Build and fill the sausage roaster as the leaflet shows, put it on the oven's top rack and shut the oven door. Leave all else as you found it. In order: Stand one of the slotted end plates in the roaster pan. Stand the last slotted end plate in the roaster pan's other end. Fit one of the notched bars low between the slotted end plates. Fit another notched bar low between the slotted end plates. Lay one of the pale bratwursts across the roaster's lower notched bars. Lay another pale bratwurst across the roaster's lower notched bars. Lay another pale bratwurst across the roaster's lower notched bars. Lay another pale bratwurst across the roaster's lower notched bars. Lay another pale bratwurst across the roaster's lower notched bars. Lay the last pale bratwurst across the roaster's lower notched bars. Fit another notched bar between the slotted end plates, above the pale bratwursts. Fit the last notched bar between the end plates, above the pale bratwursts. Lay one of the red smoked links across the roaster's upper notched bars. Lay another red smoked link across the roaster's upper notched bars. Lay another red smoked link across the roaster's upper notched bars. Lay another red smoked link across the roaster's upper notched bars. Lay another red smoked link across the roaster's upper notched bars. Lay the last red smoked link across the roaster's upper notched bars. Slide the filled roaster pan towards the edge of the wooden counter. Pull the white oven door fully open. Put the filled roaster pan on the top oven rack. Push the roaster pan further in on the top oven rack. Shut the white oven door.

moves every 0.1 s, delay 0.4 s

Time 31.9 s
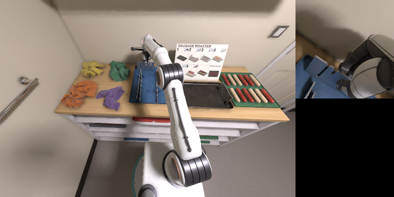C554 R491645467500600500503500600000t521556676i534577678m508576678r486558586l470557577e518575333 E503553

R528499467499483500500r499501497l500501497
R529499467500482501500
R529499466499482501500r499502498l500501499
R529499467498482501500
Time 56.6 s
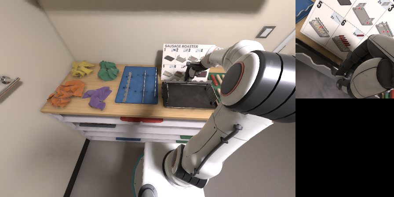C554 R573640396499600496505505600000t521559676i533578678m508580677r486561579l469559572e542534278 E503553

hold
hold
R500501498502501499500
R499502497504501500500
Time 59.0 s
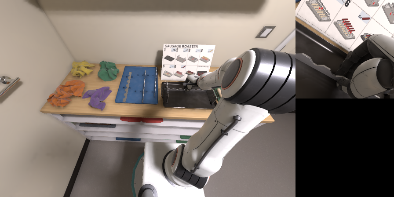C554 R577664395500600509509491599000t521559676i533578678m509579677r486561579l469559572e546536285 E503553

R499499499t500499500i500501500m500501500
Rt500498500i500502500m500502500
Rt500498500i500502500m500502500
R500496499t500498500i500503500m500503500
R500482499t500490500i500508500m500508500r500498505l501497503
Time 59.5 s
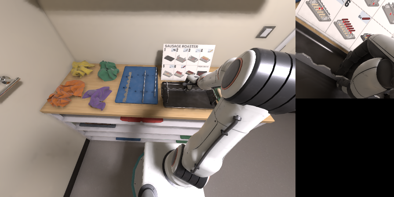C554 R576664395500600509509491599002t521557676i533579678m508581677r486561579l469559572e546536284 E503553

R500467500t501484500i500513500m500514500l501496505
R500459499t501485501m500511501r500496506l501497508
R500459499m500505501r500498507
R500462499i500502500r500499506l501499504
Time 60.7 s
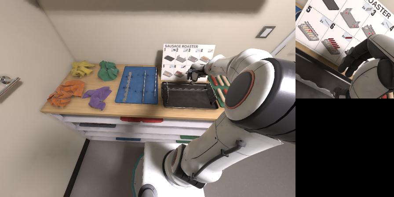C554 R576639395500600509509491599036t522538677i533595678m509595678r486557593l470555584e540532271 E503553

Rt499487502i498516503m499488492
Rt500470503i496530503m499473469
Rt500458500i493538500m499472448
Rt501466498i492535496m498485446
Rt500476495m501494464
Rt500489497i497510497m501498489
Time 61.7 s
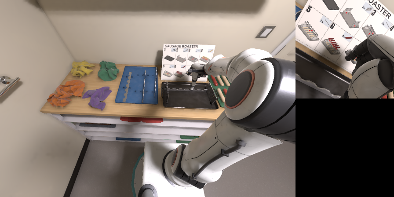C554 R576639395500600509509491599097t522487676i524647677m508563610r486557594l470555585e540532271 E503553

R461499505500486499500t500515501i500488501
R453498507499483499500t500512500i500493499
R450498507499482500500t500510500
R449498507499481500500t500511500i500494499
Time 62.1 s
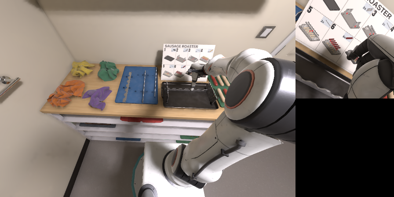C554 R573639396500600509505491599091t521490676i522642678m509562606r486557594l470555585e539532271 E503553

R448498507500481500500t500511500i500490500
R449498507500482501500t500510500i500489500
R449499507499481501500t500508499i500489500
R450500508499481501500t500508494i500489495
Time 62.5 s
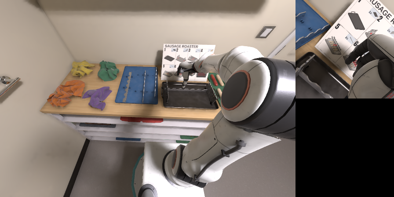C554 R550639399500600507475493597066t522508677i522630678m509562606r486557594l470555585e538533274 E503553

R449502508500482501500t500509487i500489488
R451505507500482501500t500508486i501488480
R450508507500481501500t500503491i502489484
R451511507499482501500t502506490i502491492
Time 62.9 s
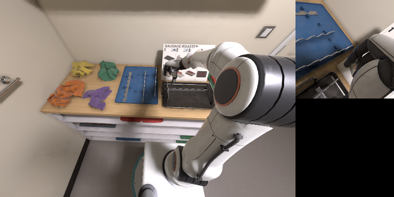C554 R530639402500600506452495588049t522519676i522616678m509562606r486557594l470555585e537534280 E503553

R451513507499482500500t502509493i501497498
R452513507500482500500t501505495i500497500
R452513507500482501500
R451514507500482501500i500499500
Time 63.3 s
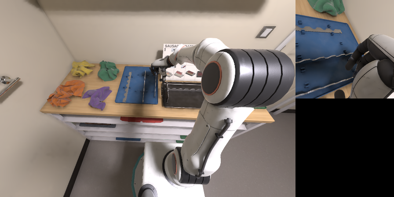C554 R508642406499600505429496571031t522528661i523599657m509562606r486557594l470555585e534537290 E503553

R451514507500482501500t500501500
R451513507500482501500i500499500
R452513507499482501500t500503500i500499500
R451514507499482501500
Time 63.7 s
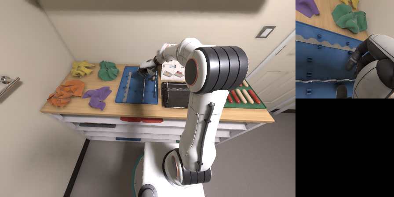C554 R486648409500600503413499549023t524535655i524596657m509562605r486557594l470555585e528544304 E503553

R457512506500484501500
R464510505500486501500
R477506503500491501500
R490502501
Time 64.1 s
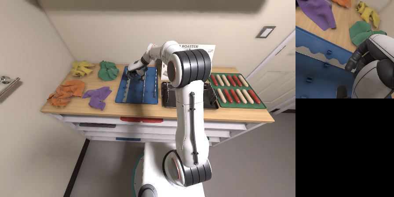C554 R464655413500600501402500522020t524537655i524595657m509562605r486557594l470555585e519555317 E503553

hold
hold
hold
hold
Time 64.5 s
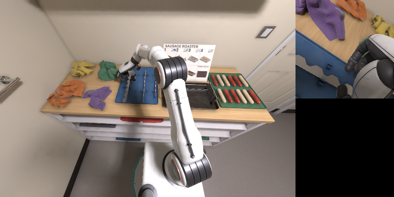C554 R451659414501600500400501504019t524538655i524595657m509562605r486557594l470555585e514564324 E503553

hold
R502499499
R503499500
hold
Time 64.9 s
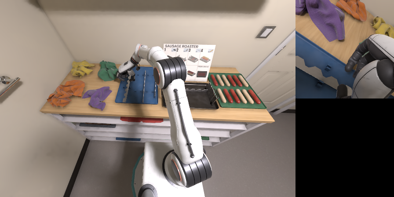C554 R450659415500600500400500505019t524538655i524595657m509562605r486557594l470555585e514563324 E503553

hold
hold
R500509496500499500500
R500518495
R500522495
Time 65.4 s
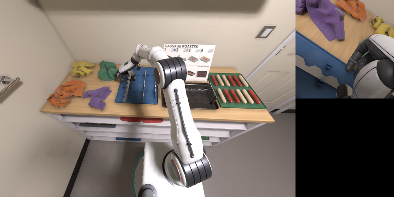C554 R451659415500600500400500505019t524538655i524595657m509562605r486557594l470555585e514564324 E503553

R500519495
R500515496
R501509498
R501504499
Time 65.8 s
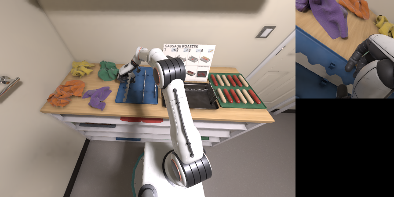C554 R451667413500600500400500504019t524538655i524595657m509562605r486557594l470555585e514565325 E503553

hold
Ri500501500
hold
Rt500502500i500497500
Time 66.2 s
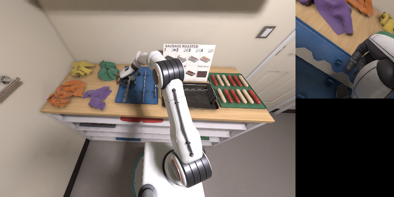C554 R450670413500600500400500504019t524538655i524595656m509562605r486557594l470555585e513566326 E503553

Rt501505500i500496501
Ri501496501
Ri500495500
Rt500502500i500495500
Ri500495500
Rt500502500i501495500
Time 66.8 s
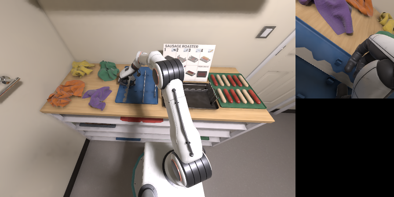C554 R450670413500600500400500504014t524542655i525592657m509562605r486557594l470555585e513566326 E503553

Rt500503500i500501500
Rt500504500i500502500
Rt500501499i500498500l500500499
Rt500501498i500495499m500500496r500500496l500501497
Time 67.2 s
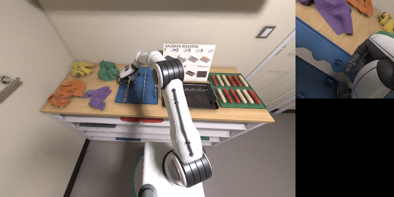C554 R450671413500600500400500504008t524544655i525586656m509562605r486557594l470555585e513566326 E503553

Rm500499495l501500496
Rt501503499i501495499m500500495r500500496l501501496
Rm500500495r500500496l501501496
Rm500500496r500500496
Rt500505498m500500496r499501496l500501497
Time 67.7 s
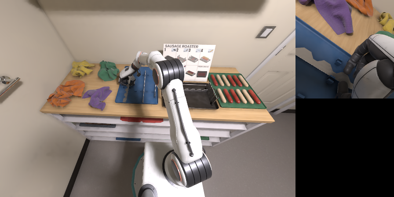C554 R450671413500600500400500504008t524544655i525586656m509562603r486557592l470556583e513566326 E503553

Rm500500496r499501496l500501497
Ri500495498m500501496l500501497
R501496499t501508497i501493497m500501497r500501497
R501491499m500501497l500501498
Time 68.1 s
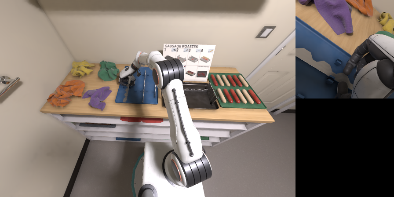C554 R450670413500600500400500504008t525544655i526585657m509561596r486557586l470557577e513566326 E503553

R501484499t501509497i502492497m500501497r500502498l500501498
R501479499m500501498r500502498
R500475499
R500473499i501492496r499502498
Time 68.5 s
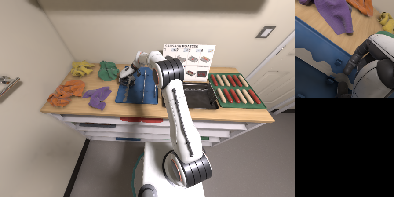C554 R451670413500600500400500504008t524544655i525585657m509563592r486558582l469558575e513566325 E503553

R501474499
R501476500
R501485499
hold
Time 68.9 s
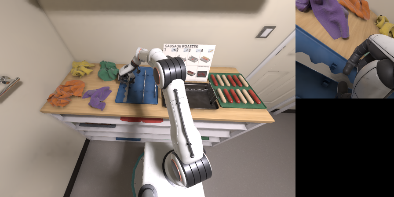C554 R450661413500600500400500504008t525545655i526585657m509564590r486560580l469559573e514562323 E503553

hold
hold
R501507502
R501517504
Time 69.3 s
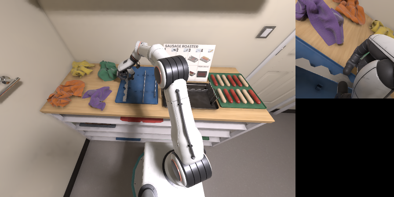C554 R450653413500600500400500504008t525545655i526585657m509564590r485561580l469559573e515561322 E503553

R501523505
R501521505
R501518504
R501516503
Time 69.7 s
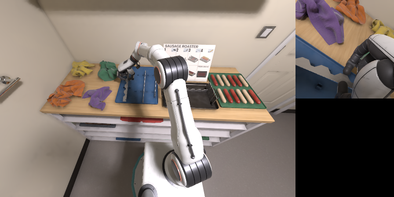C554 R450657414500600500400500504008t525545655i526585657m509564590r485561580l469559573e514563324 E503553

R501513501501500500500
R502510500
R501505499
hold
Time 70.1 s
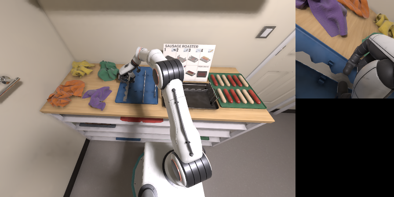C554 R450666416500600500400500504008t525545655i526585657m509564590r485561580l469559573e513568327 E503553

hold
hold
Rt501512495i502489494
R501498499t501514494i502487493
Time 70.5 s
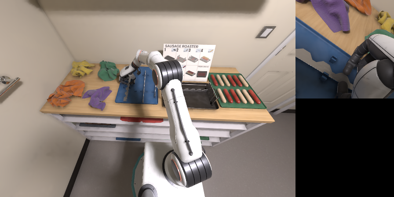C554 R451670416500600500400500504008t525545655i526585657m509564590r485561580l469559573e513569328 E503553

R501495499t501515494i502486493
R501492499
R501491499t502515493
R501490499m500500499
R501487499
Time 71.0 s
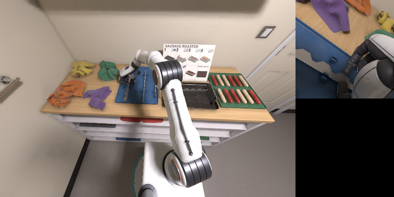C554 R451669416500600501400500504008t524545656i525584657m509564590r485561580l469559573e513568327 E503553

R501484499
R501483499
R501482499
R501483499
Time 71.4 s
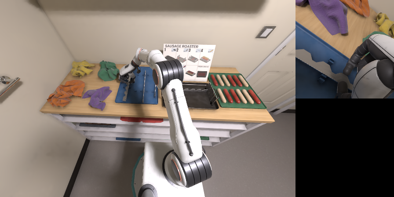C554 R451665416500600501400500504008t525545656i525584657m509564589r485561580l469559573e514567326 E503553

R501485499
R501491499
hold
hold
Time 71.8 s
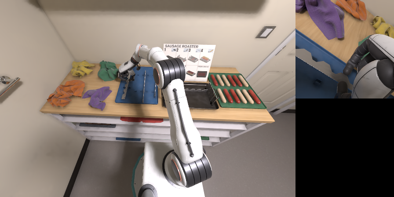C554 R451658416500600501400500504008t525545656i525585657m509564589r485561580l469559573e514565325 E503553

R505487499
R511475498
R518471496500503500500
R523475493500506500500
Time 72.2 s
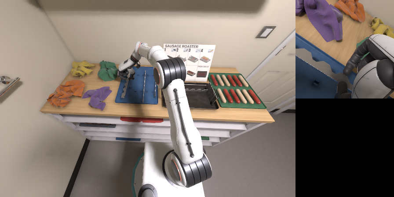C554 R451656416500600501400500504008t525545656i525585657m509564589r485561580l469559573e514564325 E503553

R528480490500509500500
R532487488499513500500
R534491486499515500500
R534493485500515499500
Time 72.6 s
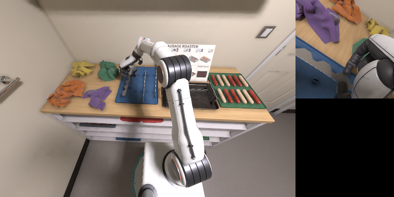C554 R459644415500600501401500510008t525545656i525585657m509564589r485561580l469559573e518558319 E503553

R533494485500515499500
R534494486500515500500
R534493486500515500500
R533493486499514499500
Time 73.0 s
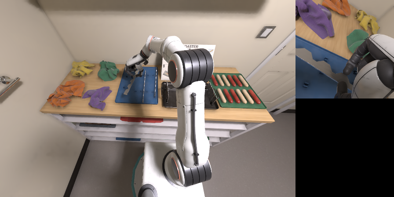C554 R472641410500600501405499530008t525545656i525585657m509564589r485561580l469559573e525546307 E503553

R533494486499514499500t500516492l500500499
R534494486500515499500
R536494486500515499500
R537494486499515499500
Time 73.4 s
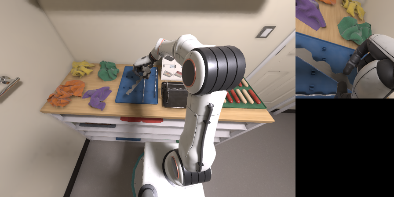C554 R487639404499600501414499551008t526545656i525585657m509564589r485561580l469559573e530539295 E503553

R540495487499515499500
R542497488500514498500
R543498489500514498500
R544499490499514499500
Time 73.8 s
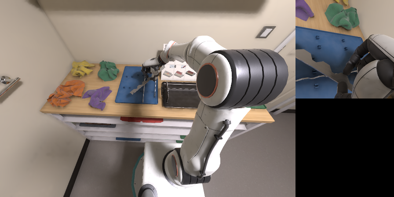C554 R502637398499600501429499570008t525545656i525585657m509564589r485561579l468559572e534535282 E503553

R544499490499513499500
R544500491499512499500
R544499492500512499500
R544500492500513498500
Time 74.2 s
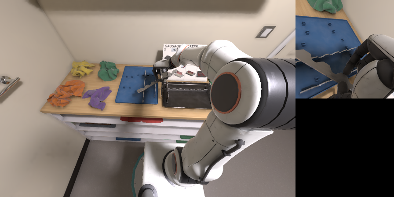C554 R521636394499600501446499584008t525545656i525585657m509564589r485561579l468559572e536533273 E503553

R544500491499513498500
R544500491499512499500
R545500492499512499500
R543500492499513498500
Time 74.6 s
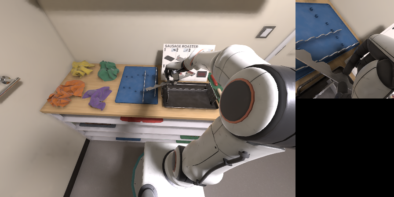C554 R540636390499600501464499593008t525545656i525585657m509564589r485561579l468559572e536532267 E503553

R544500492500513498500
R542499492500512499500
R538499493499511499500
R531500494499509498500
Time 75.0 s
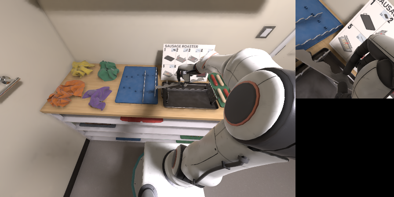C554 R559637386499600500483499599008t525545656i525585658m509564589r485561579l468559572e537532265 E503553

R517500497
R505499499500501499500
hold
hold
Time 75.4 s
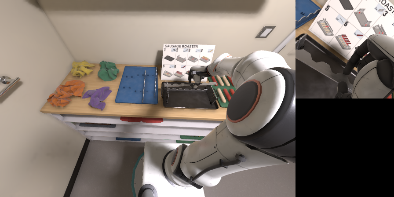C554 R576637382499600500500500600008t525545656i525585658m509564589r485561579l468559572e537532265 E503553

hold
R500499500500500499500
R500505500500500500500
R500515500500501502500
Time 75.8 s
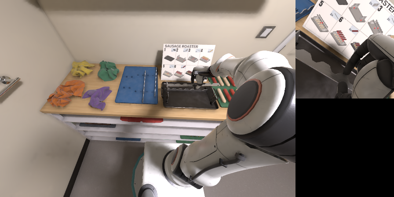C554 R577637382500600500501500600008t525545656i525585658m509564589r485561579l468559572e538532265 E503553

R501522500500501504500
R502523500500501504500
R501518500
R500513500
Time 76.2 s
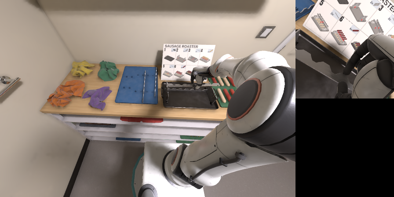C554 R577640383499600500502500600008t525545656i525585658m509564589r485561579l468559572e538532267 E503553

R500506499
R500502499
hold
hold
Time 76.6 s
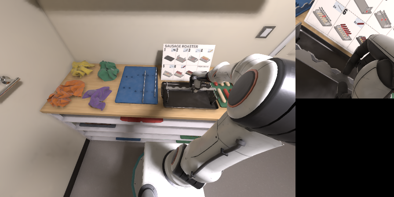C554 R577649383495600500502500600008t525545656i525585658m509564589r485561579l468559572e541533271 E503553

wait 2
R499500499
R498500500500500501500
hold
R500500499
hold
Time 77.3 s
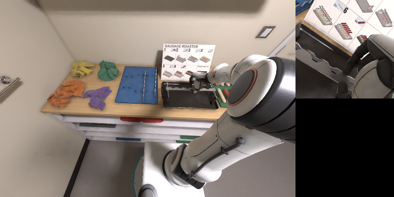C554 R577649383496600500503500600008t525545656i525585657m509564589r485561579l468559572e541533272 E503553

Rt500512494i502488494
Rt500504498i501496498
R500499499t500499500i500501500
Rt500499500
R500498500t500497500i500503500
R500498500t500496500i499506500m500499503r500499502l500499502
R500496499t499492500i498510499m500499508r500498506l501498505
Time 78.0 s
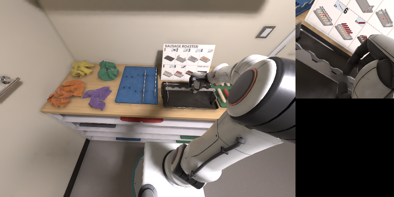C554 R577649383495600500502500600009t525544656i525585657m509564589r485561579l468559572e541533272 E503553

R500490499t499493499i499509499m500500510r501495507l501497508
R500483500m500500509r500498508l501499505
R500481499t500499499m500499508l501500503
R500483499r500501505l501500502
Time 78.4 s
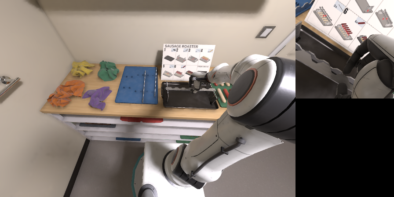C554 R577648383495600500502500600019t524538656i524594657m509562595r486559583l468557576e541533271 E503553

R500490500m500500503r500500503l501500502
R500497500500500500500r500500503l500500502
Rm500500501r500500502l500500502
Rl500500502
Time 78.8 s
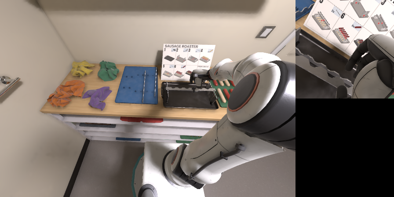C554 R577641383495600500503500600023t524535654i524597656m509562604r486558590l469556580e539532268 E503553

hold
Rt500497505i499506507m499500506l501500501
Rt500484517i501522519m498504529
Rt500467522i504538520m498535559
Rt501457514i506539510m500567560l500499501
Rt499469503i506524501m501578536
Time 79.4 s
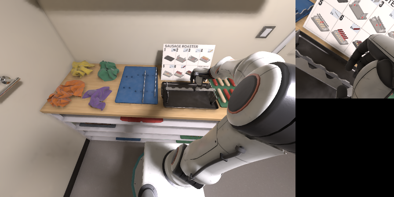C554 R577641383495600500503500600023t524535655i524598657m509562606r486558593l469556584e539532268 E503553

Rt498485498i506509499m502544511
Rt497494499i505503500m501523501
hold
hold
